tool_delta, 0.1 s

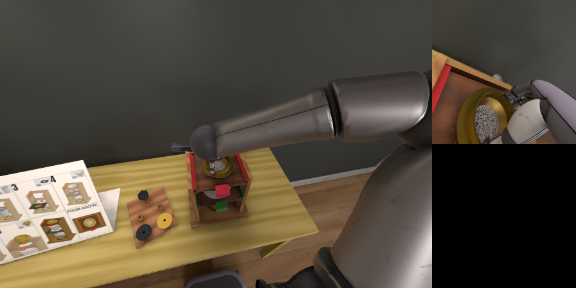R 5 390 308, -2 100 1, 37 0 93, 75, tips 12 -10 103, 17 78 107, 3 77 106, -10 76 102. Base. Head -11 46. Camera 698, 0 72 70, 100 0 0

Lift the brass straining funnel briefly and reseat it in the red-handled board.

R500500500500500500485t502533502i499481501m501486498r500501500 B500500500
